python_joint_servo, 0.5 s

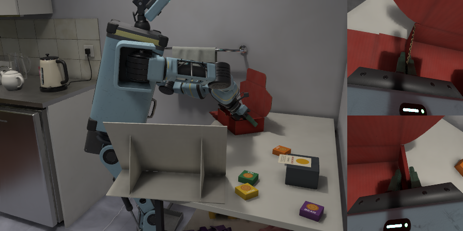R joints 98 -4 -122 69 42 -67 85, 601 4 49, 70 -17 -69, 11 -93 35, 24. L joints 50 31 -46 93 20 -73 48, 575 235 23, 55 6 -83, 10 -99 -1, 2. Torso joints 478. Base. Camera -4 -1497 641, 12 94 -32, 99 -14 -3
right.servo_j([1.716, -0.074, -2.134, 1.206, 0.732, -1.174, 1.487])
right.gripper.move(0.024)
left.servo_j([0.873, 0.545, -0.803, 1.624, 0.348, -1.282, 0.840])
left.gripper.move(0.002)
torso.move(0.478)
base.move(0.000, 0.000, 0.000)

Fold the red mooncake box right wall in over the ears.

right.servo_j([1.691, -0.107, -2.167, 1.147, 0.742, -1.159, 1.496])
right.gripper.move(0.040)
left.servo_j([0.875, 0.548, -0.805, 1.636, 0.333, -1.285, 0.844])
left.gripper.move(0.000)
torso.move(0.476)
